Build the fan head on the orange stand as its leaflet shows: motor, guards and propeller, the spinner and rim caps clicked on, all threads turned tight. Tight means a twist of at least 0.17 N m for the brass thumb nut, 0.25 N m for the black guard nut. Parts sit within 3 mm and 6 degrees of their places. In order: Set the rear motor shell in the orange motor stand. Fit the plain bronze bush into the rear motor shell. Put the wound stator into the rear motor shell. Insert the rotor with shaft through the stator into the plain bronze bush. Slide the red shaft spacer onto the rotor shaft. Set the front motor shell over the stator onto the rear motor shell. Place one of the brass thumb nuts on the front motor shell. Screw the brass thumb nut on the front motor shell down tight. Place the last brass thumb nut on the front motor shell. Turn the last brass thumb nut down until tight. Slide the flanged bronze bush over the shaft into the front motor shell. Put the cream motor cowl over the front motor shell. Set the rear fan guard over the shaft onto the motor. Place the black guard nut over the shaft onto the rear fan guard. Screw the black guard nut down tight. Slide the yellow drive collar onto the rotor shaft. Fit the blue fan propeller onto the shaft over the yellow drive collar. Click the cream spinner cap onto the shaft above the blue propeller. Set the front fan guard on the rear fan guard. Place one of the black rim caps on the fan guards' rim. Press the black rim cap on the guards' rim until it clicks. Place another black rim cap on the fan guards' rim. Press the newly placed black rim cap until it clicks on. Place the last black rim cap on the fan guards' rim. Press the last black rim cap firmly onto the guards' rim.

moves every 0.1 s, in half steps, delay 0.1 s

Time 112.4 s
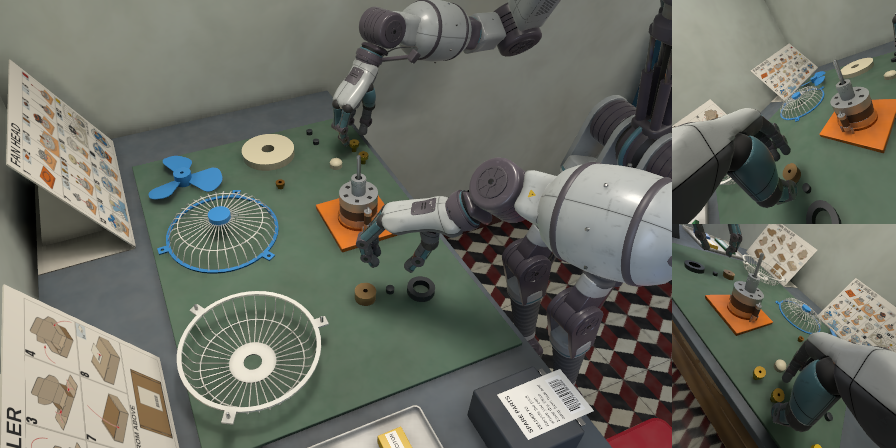C543 R505694547500600500429500430023t521528653i522588654m508554593e615665626 L521683431480598504596521484044t521474653i534410654m509410654e635601346

R500518500
hold
hold
Rt500502500
Rt500505500i500497500
hold
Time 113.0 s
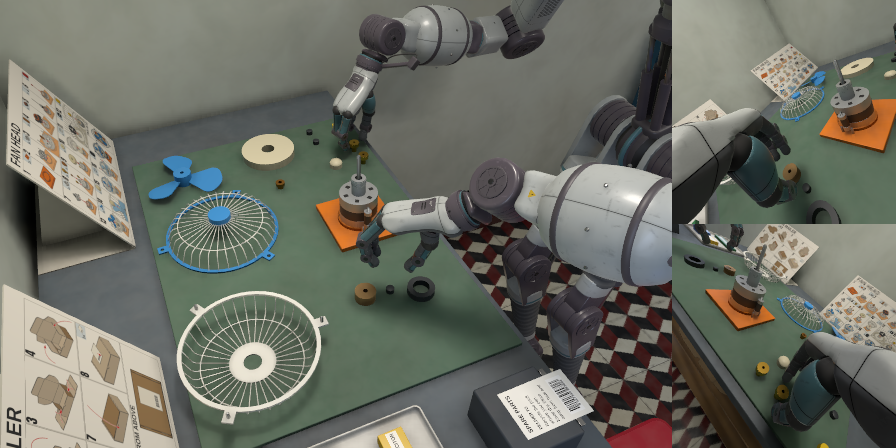C543 R505697547500600500429500430022t521529653i522588654m508554593e617666624 L521683431480598504596521484044t521474653i534410654m509410654e635601346

Rt500504500i500497500
Rt500503500i500497500
Rt500503500i500497500
Rt500503500i500496500
Rt500503500i500496500
Rt500503500
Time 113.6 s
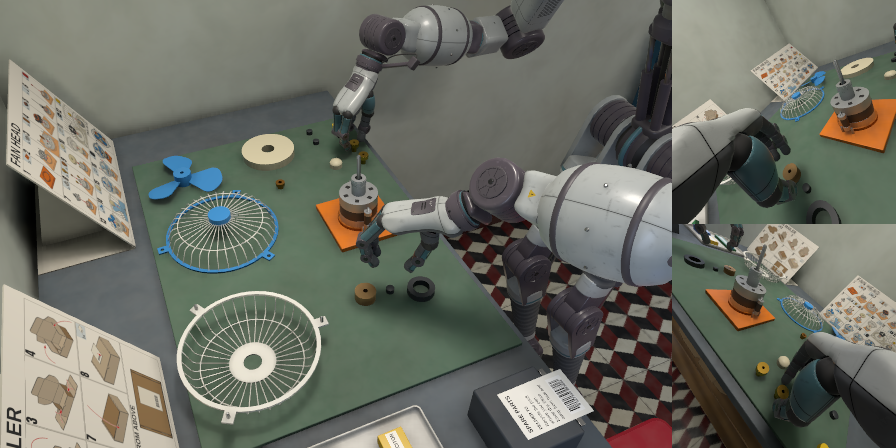C543 R505697547500600500429500430013t522535653i523583654m508554593e617666624 L521683431480598504596521484044t521474653i534410654m509410654e635601346

Rt500503500i501496500
Rt500503500i501496500
Rt499503500i500496500
Rt500499500i499500500
Rt500505498i500495498m500500498
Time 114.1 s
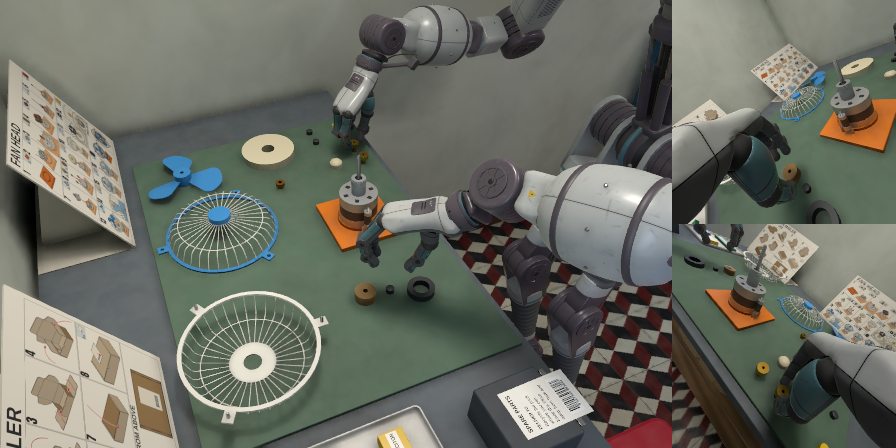C543 R505697547500600500429500430007t522539653i524579655m508554593e617666624 L521683431480598504596521484044t521474653i534410654m509410654e635601346

Rt501511497i502489497m500499496
Rt501516496i502486496
Rm500500496
Rt502515496i502486496m500500496
Rm500500496
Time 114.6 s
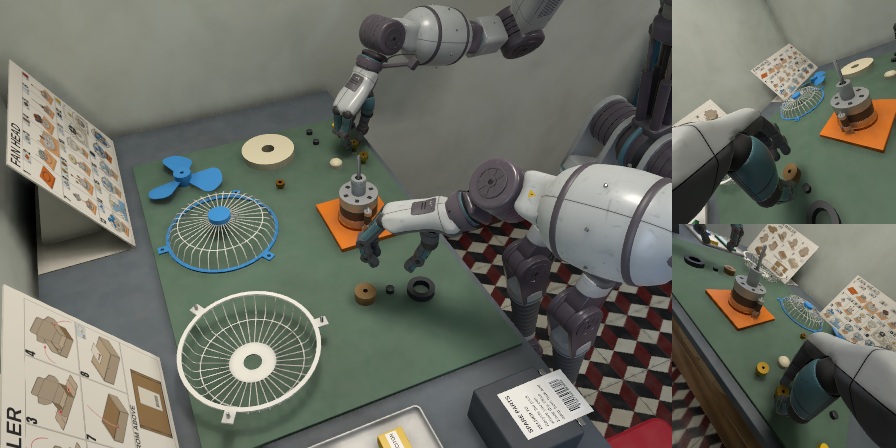C543 R505697547500600500429500430004t521541653i524577654m508554589e617666624 L521683431480598504596521484044t521474653i534410654m509410654e635601346

Rm500500496
Rm500500496
R500498500
R499484497m500500496
R497466489500502500500
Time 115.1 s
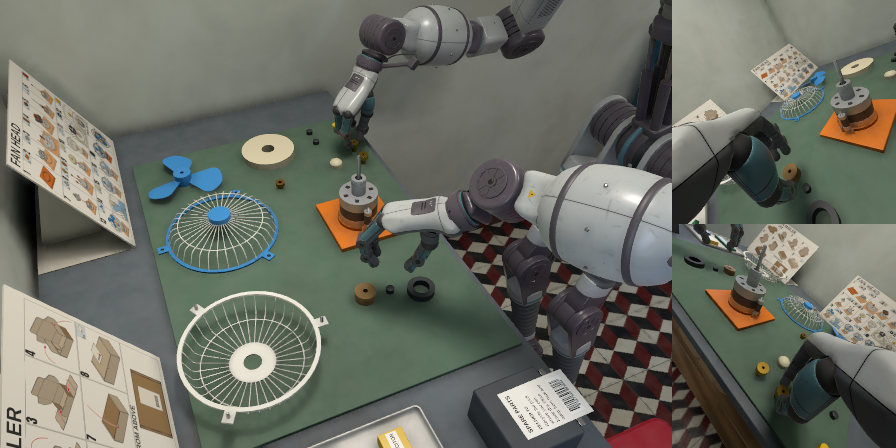C543 R505697547500600500429500430004t521541653i524577654m508554583e617666624 L521683431480598504596521484044t521474653i534410654m509410654e635601346

R495452463500506500500
R494450435500510500500m500502498 L500500500
R491448411500514500500e447536433
R490452400500516500500
R488454394500518500500
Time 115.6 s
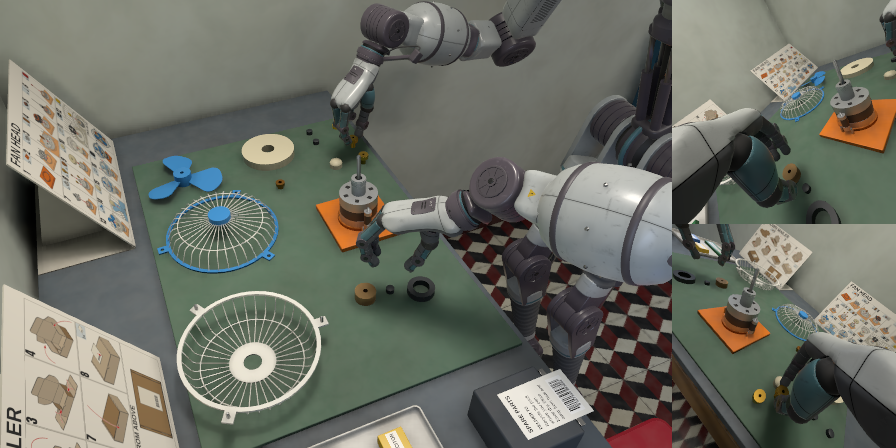C543 R504686536500600500424500435005t521541653i524577654m509556579e609670617 L521683431480598503596521484044t521474653i534410654m509410654e635601346

R488460394500518500500
R487462393500518500500
R489468392500518500500
R489476397500516500500
R492488409502514501500
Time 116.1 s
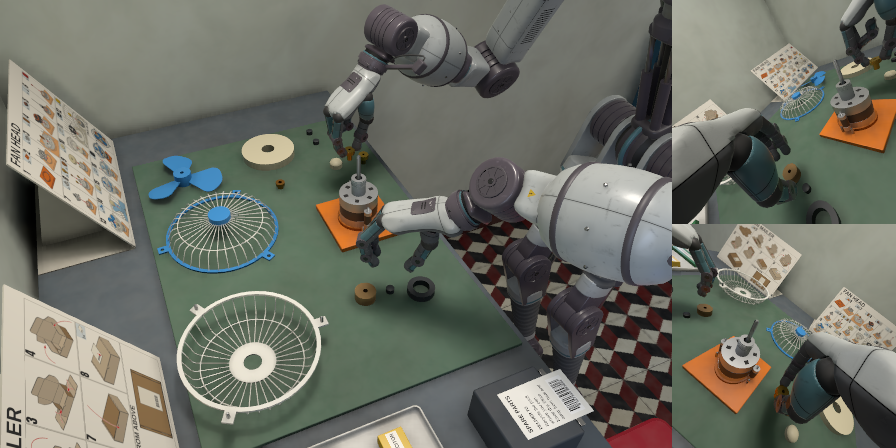C543 R501676508500600500415500448005t521541653i524577654m509556578e594678592 L521683431480598503596521484044t521474653i534410654m509410654e635601346

R495508441502510501500
R499524472
R500520496
R500508500497500501500
hold
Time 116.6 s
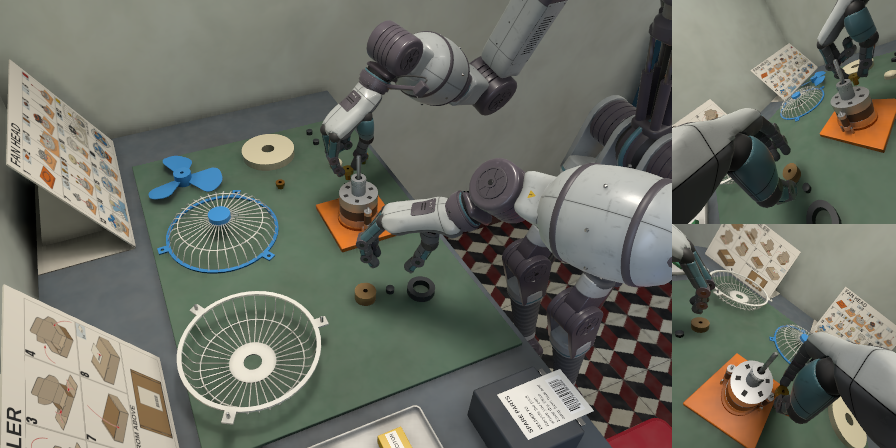C543 R501678495500600501411500454005t521541653i524577654m509556578e590681580 L521683431480598504596521484044t521474653i534410654m509410654e635601346

hold
R504502493
R506502489
R505502491
R502502496
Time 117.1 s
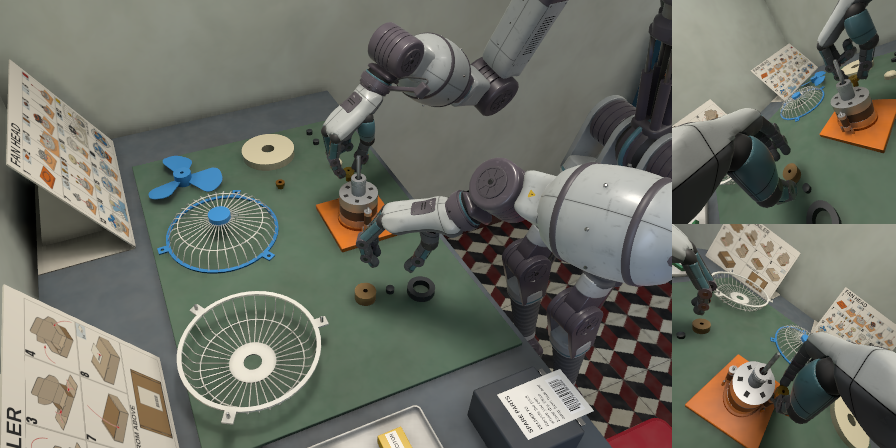C543 R501678494500600500411500454005t521541653i524577654m509556578e591681579 L521683431480598504596521484044t521474653i534410654m509410654e635601346

R500508500
R500514500
R500514500498500499500
Rt504514496
R499506502
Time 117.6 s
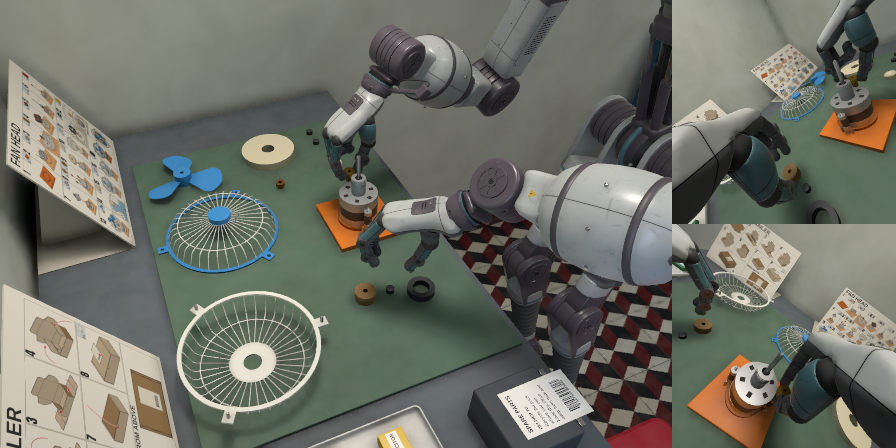C543 R502679493500600499411500454005t521541653i524577654m509556578e592682579 L521683431480598504596521484044t521474653i534410654m509410654e635601346

hold
hold
R500500500
R501494498
R501494498
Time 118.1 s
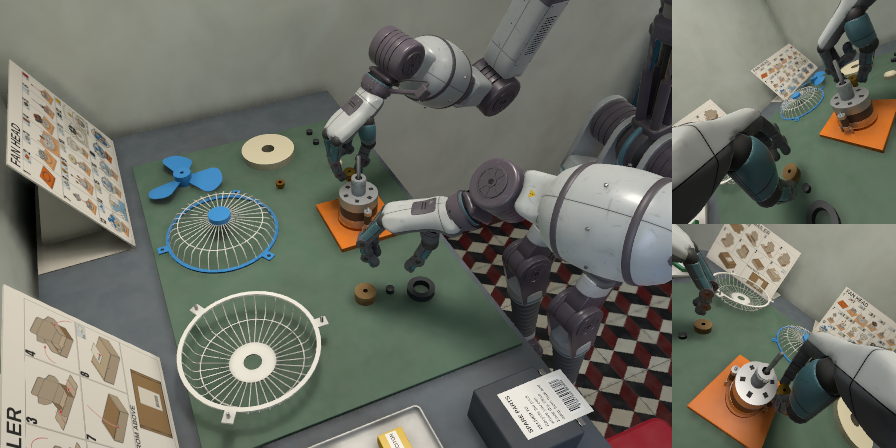C543 R501679493500600499411499454005t523541653i524577654m509556578e592682579 L521683431480598504596521484044t521474653i534410654m509410654e635601346

hold
hold
hold
R498500504496500500500t500514496
R499500506490500502500
R500500509488500501500
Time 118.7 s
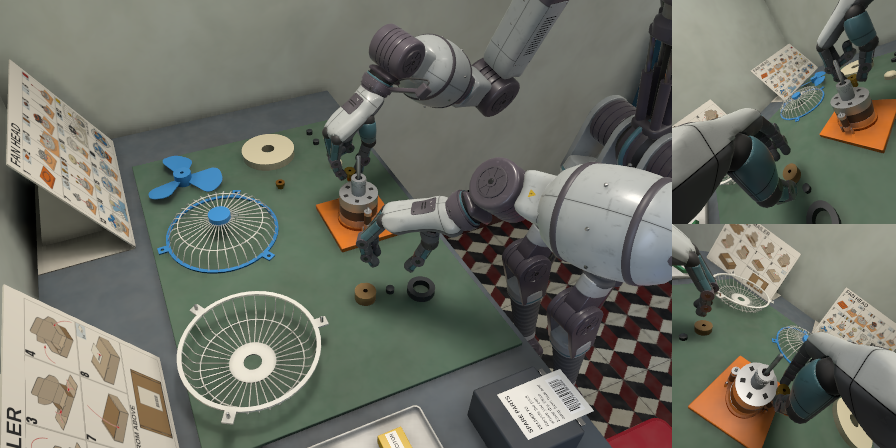C543 R501678493500600498411499454005t523541653i524577654m509556578e592682579 L521683431480598504596521484044t521474653i534410654m509410654e635601346

R500500509488500501500
R498498508488500501500
R499500506490500502500
R500502504493500501500
R500504500
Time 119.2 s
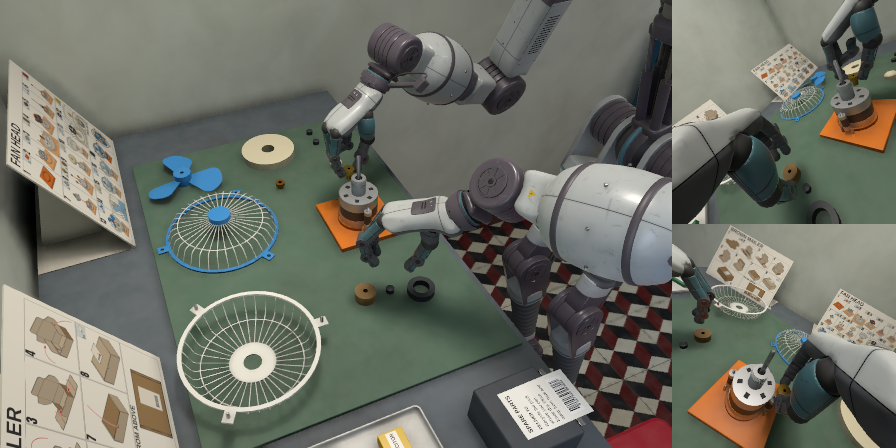C543 R501678495500599488411494454005t522541653i524577654m509556578e597682582 L521683431480598504596521484044t521474653i534410654m509410654e635601346

R500504500
hold
R500502500
hold
R503500499
R502500501
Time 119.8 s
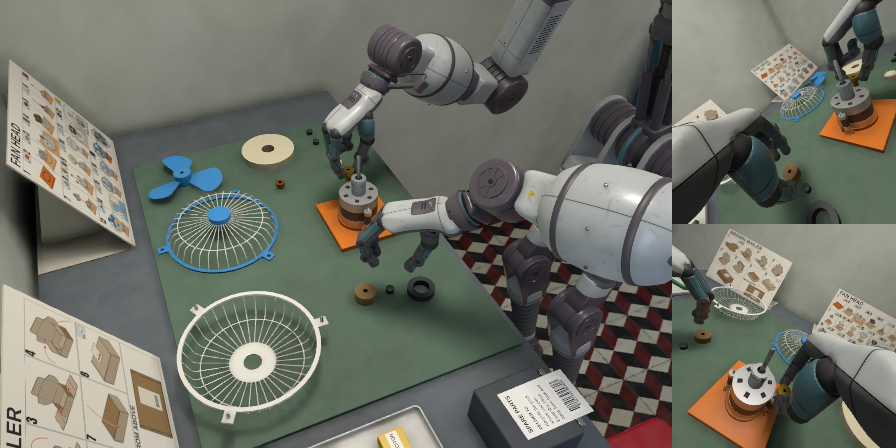C543 R501679495500599486411493455005t522541653i524577654m509556578e598682583 L521683431480598504596521484044t521474653i534410654m509410654e635601346

hold
R499500502
R499500502
R497500501
hold
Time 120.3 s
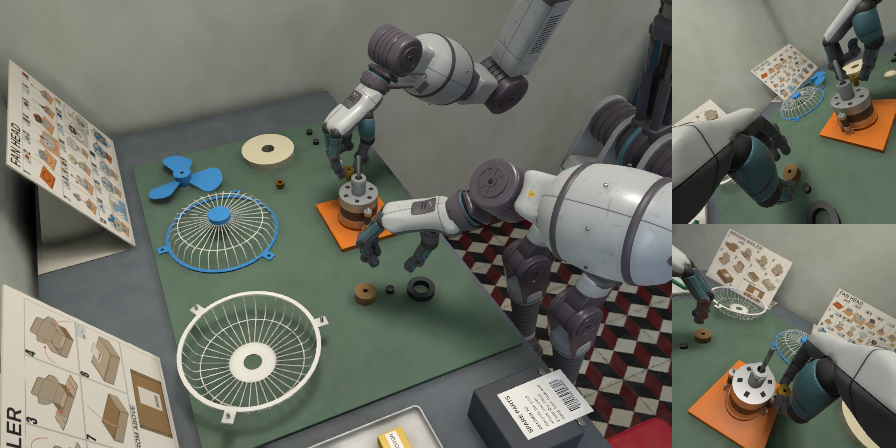C543 R501679495500599486411493455005t522541653i524577654m509556578e598682583 L521683431480598504596521484044t521474653i534410654m509410654e635601346

R499500497
hold
hold
R501500498
R503500499
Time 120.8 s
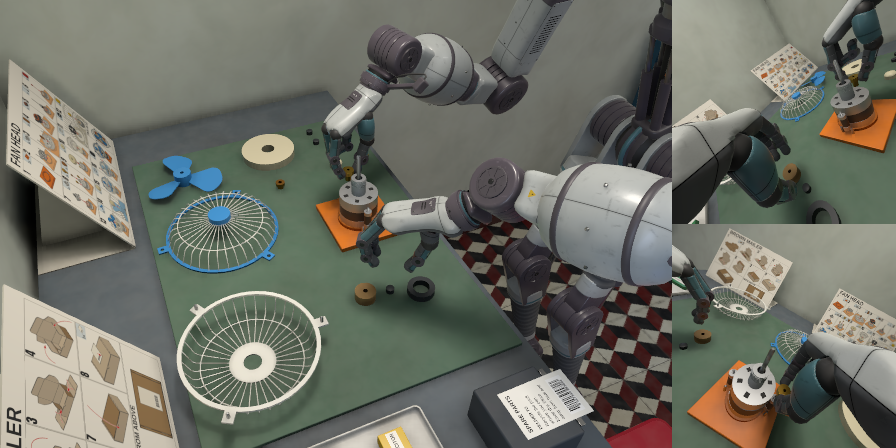C543 R501679495500599487411493455005t522541653i524577654m509556578e598682583 L521683431480598504596521484044t521474653i534410654m509410654e635601346

hold
R501500503
hold
hold
hold
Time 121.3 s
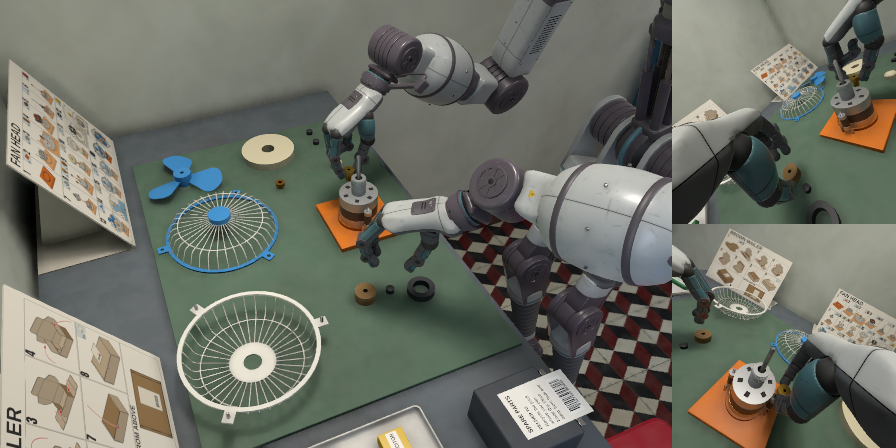C543 R501679495500599486411493455005t522541653i524577654m509556578e598682583 L521683431480598504596521484044t521474653i534410654m509410654e635601346

R498502499
R501504494
R503504490
R504504493
hold
hold
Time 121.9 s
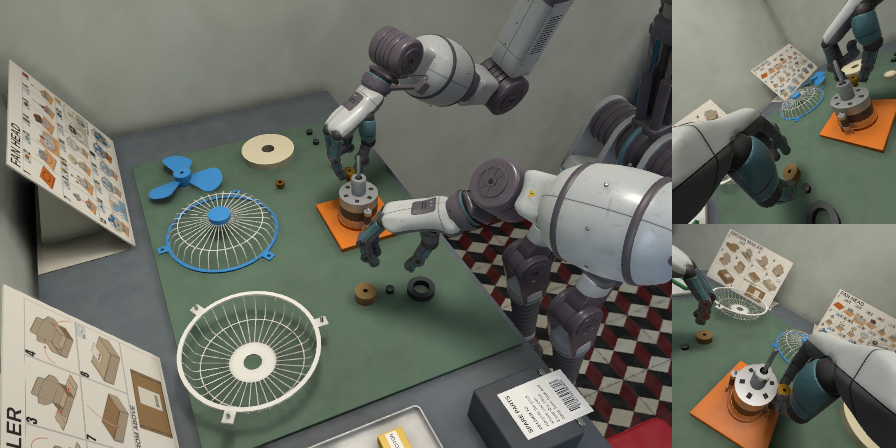C543 R502679494500599486411493455005t521541653i524577654m509556578e598682582 L521683431480598504596521484044t521474653i534410654m509410654e635601346

R500498500
R500492500
hold
hold
hold
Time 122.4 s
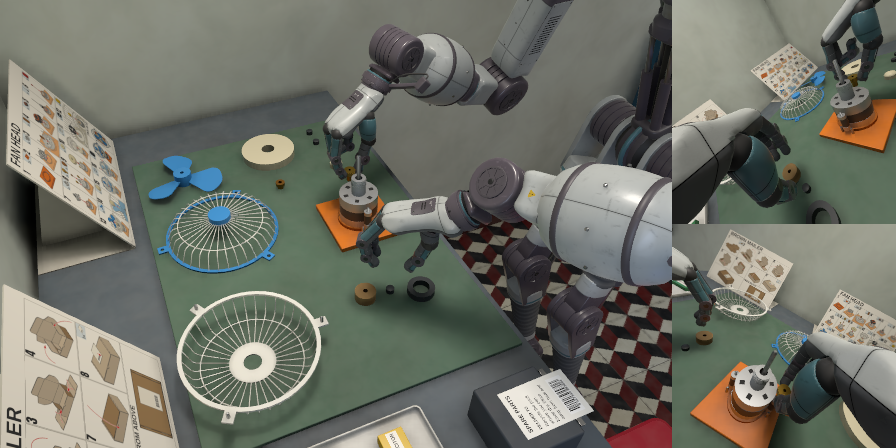C543 R502678494500599486411493455005t521541653i524577654m509556578e598682582 L521683431480598504596521484044t521474653i534410654m509410654e635601346

R498500504498500499500
R496500507496500498500
R496500507
R498502504
hold
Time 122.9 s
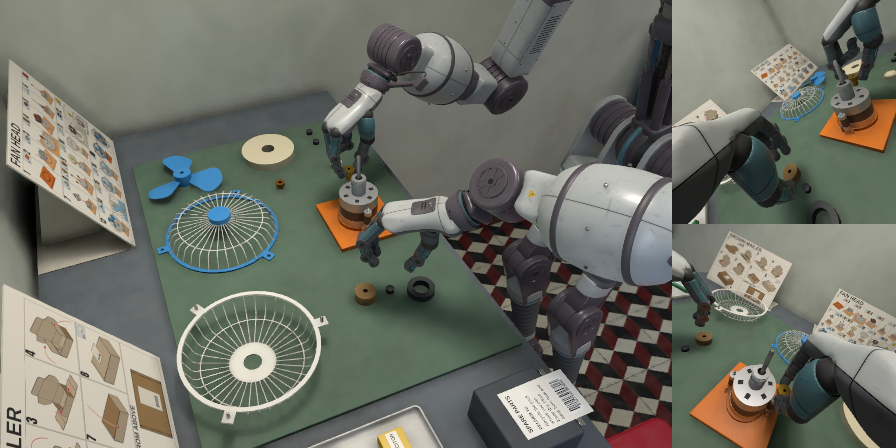C543 R501678495501599485411494455005t521541653i524577654m509556578e598682583 L521683431480598504596521484044t521474653i534410654m509410654e635601346

R498504499
R501502498
hold
R502500501
R501500503
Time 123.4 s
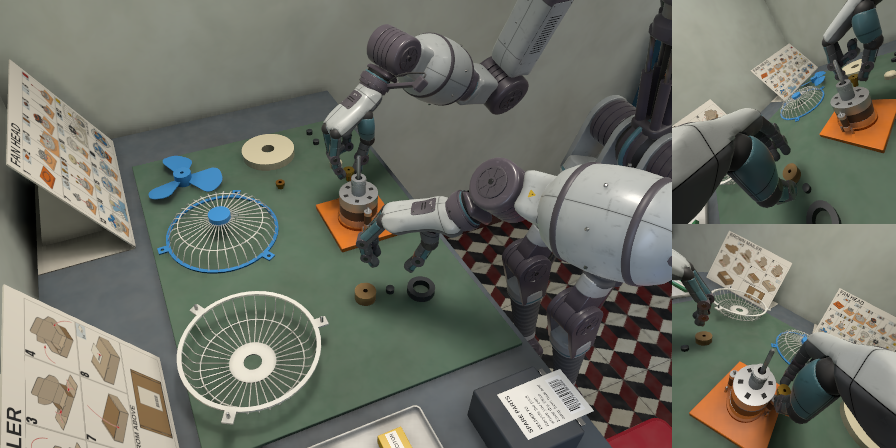C543 R501679494500599485411494455005t521541653i524577654m509556578e598682583 L521683431480598504596521484044t521474653i534410654m509410654e635601346

R501500503
R500500504
R498500504
R496500500
hold
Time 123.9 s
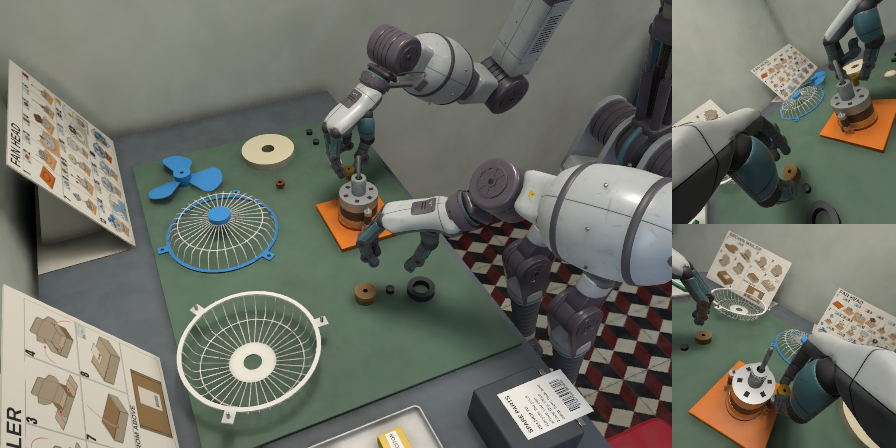C543 R501679495500599485411493455005t521541653i524577654m509556578e598682583 L521683431480598504596521484044t521474653i534410654m509410654e635601346

R497500496
R500500496
R502500496
R504500497t503514496
R504500500
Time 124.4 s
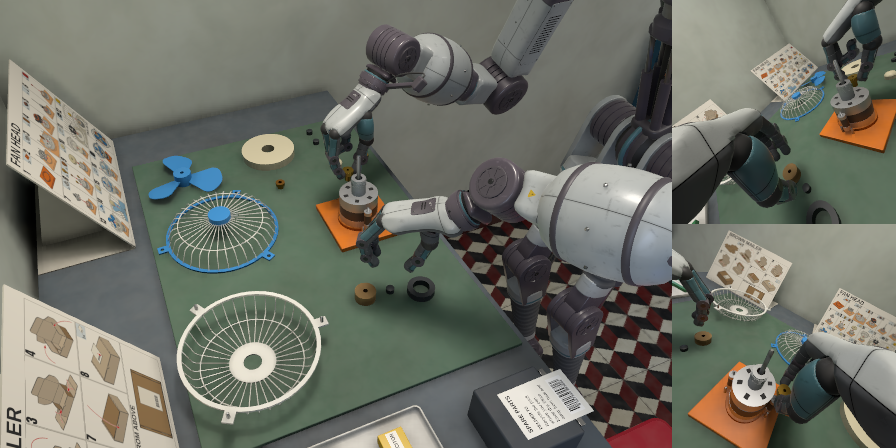C543 R501679494500599485411494455005t521541653i524577654m509556578e598682582 L521683431480598504596521484044t521474653i534410654m509410654e635601346

R504500502
R503500504
R499500502
R496500503
R497500501
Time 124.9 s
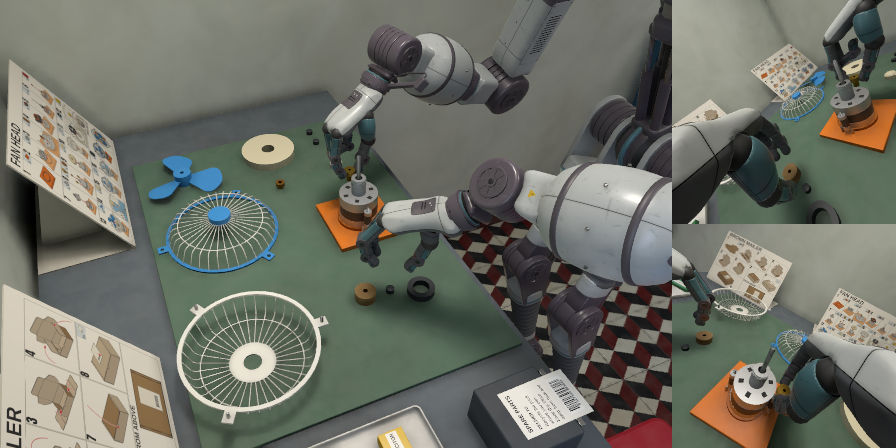C543 R501679495500599485411493455005t522541653i524577654m509556578e598682583 L521683431480598504596521484044t521474653i534410654m509410654e635601346

R498502499
R503502495
R505504491
hold
hold
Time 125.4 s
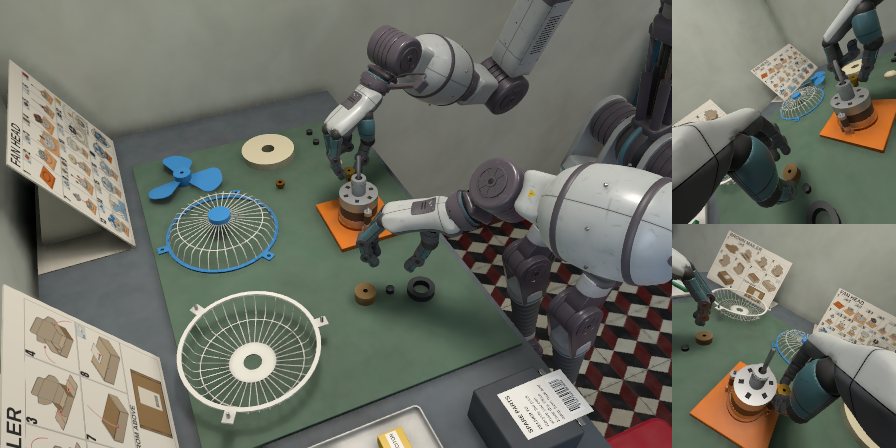C543 R501679494500599485411493455005t522541653i524577654m509556578e598682582 L521683431480598504596521484044t521474653i534410654m509410654e635601346

hold
R500498500e500504491
R500492500e497502489
R501492498e497500494
hold
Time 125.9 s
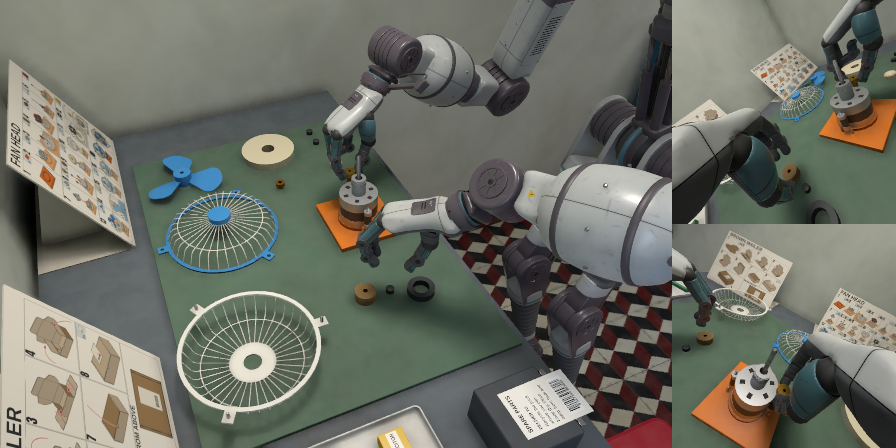C543 R502679494501599485411494455005t522541653i524577654m509556578e599683581 L521683431480598504596521484044t521474653i534410654m509410654e635601346

hold
hold
hold
hold
R498500504
R497500505
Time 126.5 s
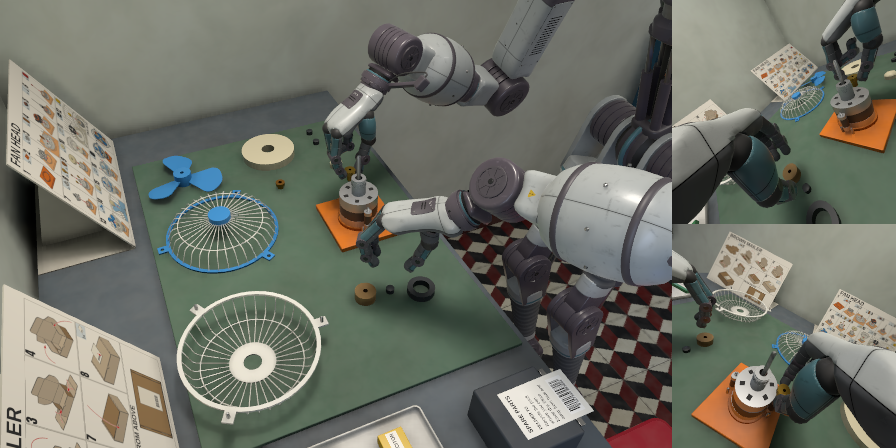C543 R502678494500599485411494455005t522541653i524577654m509556578e598683581 L521683431480598504596521484044t521474653i534410654m509410654e635601346

R496500507
R496500507499500497500
R497502505
R499504502500500500500
hold
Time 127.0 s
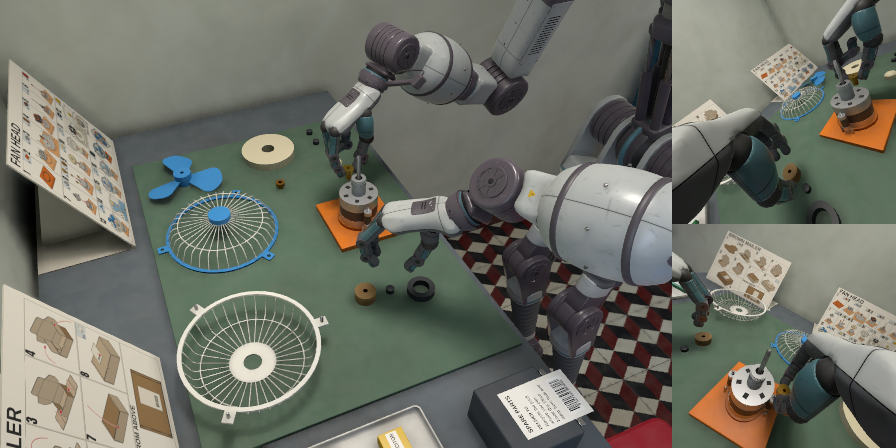C543 R501678495502599485411494455005t522541653i524577654m509556578e598682582 L521683431480598504596521484044t521474653i534410654m509410654e635601346

R501502498
hold
R501502498
R502500501t501514496
hold
R501500503
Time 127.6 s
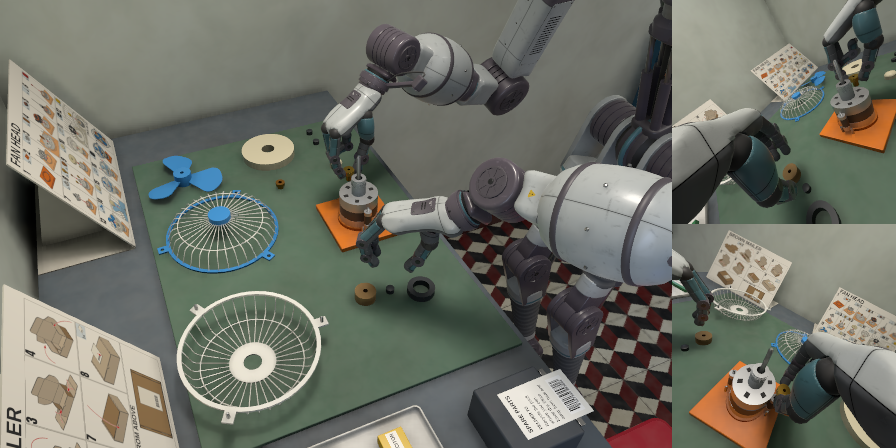C543 R501679495501599485411494455005t522541653i524577654m509556578e598683582 L521683431480598504596521484044t521474653i534410654m509410654e635601346

hold
R499500502
R497500501
R496500500
R496500498
R499500497
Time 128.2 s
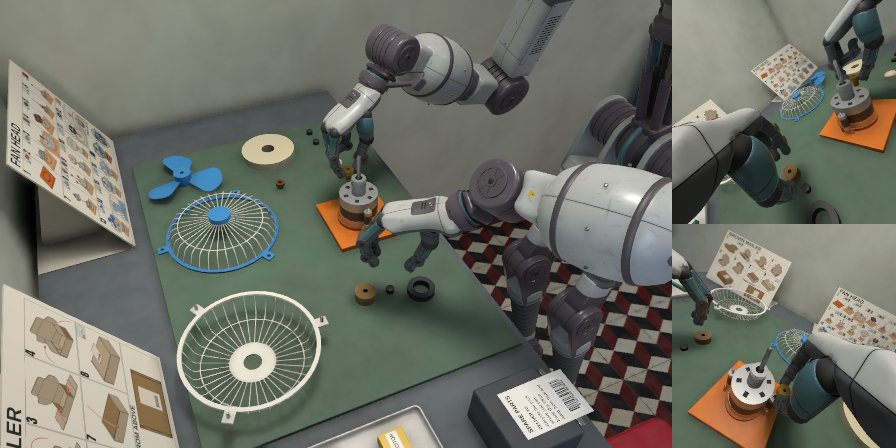C543 R501679495501599485411494455005t522541653i524577654m509556578e598682582 L521683431480598504596521484044t521474653i534410654m509410654e635601346

R502500496
R504500497
hold
R504500502
hold
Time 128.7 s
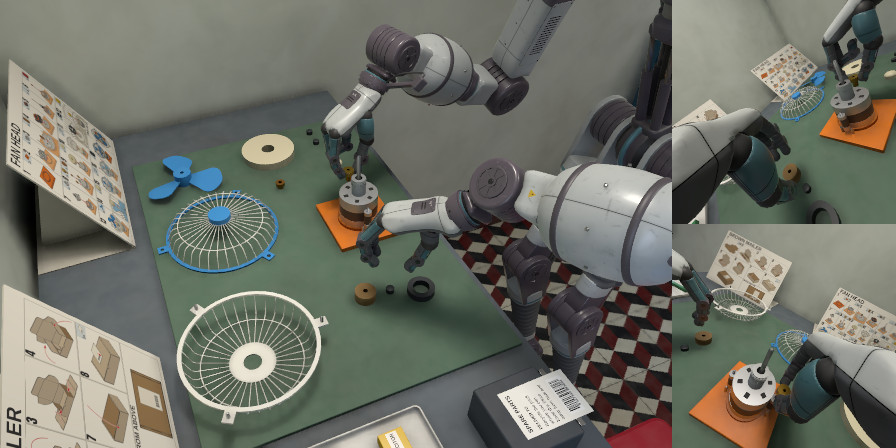C543 R501679495501599485411494455005t522541653i524577654m509556578e598683582 L521683431480598504596521484044t521474653i534410654m509410654e635601346

R501500503
R499500502
R497500501
R498502499
R501502494
